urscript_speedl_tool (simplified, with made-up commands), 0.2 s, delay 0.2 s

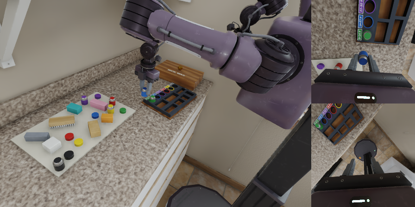R 362 286 724, 0 100 0, 95 0 31, 48. L 8 468 742, 0 100 0, 78 0 -62, 30. Base. Camera 577, 8 59 81, 99 -13 0

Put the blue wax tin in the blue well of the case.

right: speedl(in_tool([0.002, 0.003, 0.000, 0.00, 0.00, 0.00]), a=5)
right: rq_move(144)
left: speedl(in_tool([0.198, 0.019, 0.069, 0.00, 0.00, 0.00]), a=5)
left: rq_move(254)
set_base([0.000, 0.000, 0.00])
